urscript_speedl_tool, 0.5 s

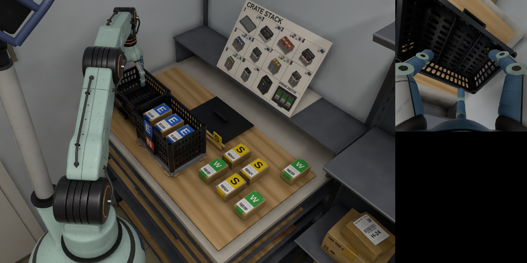R -262 893 1194, -1 100 -1, -63 1 77, 115, tips 0 -65 147, 56 33 147, -57 33 147. Base. Camera 1091, 0 71 70, 100 0 0

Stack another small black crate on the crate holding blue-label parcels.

speedl(in_tool([-0.002, 0.004, 0.015, 0.00, 0.00, 0.02]), a=5)
rq_move(49)
set_thumb([0.000, 0.000, 0.000])
set_index([0.000, 0.000, 0.000])
set_middle([0.000, 0.000, 0.000])
set_base([0.000, 0.000, 0.000])
